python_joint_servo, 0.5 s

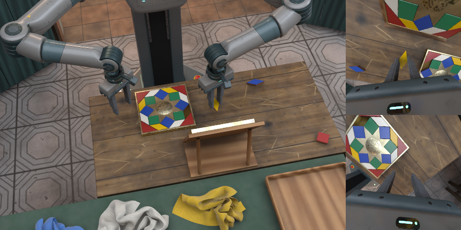R joints 93 47 -97 119 -92 84 -147, 530 -222 104, 1 0 -100, 62 -78 0, 57. L joints 92 33 -101 109 -93 80 -82, 563 135 68, 0 0 -100, 37 -93 0, 28. Torso joints 670. Base. Camera 1609 -151 1471, -59 7 -81, 18 98 -5
right.servo_j([1.617, 0.820, -1.690, 2.073, -1.597, 1.474, -2.557])
right.gripper.move(0.057)
left.servo_j([1.600, 0.581, -1.766, 1.908, -1.616, 1.396, -1.437])
left.gripper.move(0.028)
torso.move(0.670)
base.move(0.000, 0.000, 0.000)

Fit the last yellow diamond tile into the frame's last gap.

right.servo_j([1.656, 1.018, -1.687, 2.178, -1.563, 1.511, -2.603])
left.servo_j([1.566, 0.360, -1.765, 1.845, -1.633, 1.385, -1.627])
left.gripper.move(0.024)
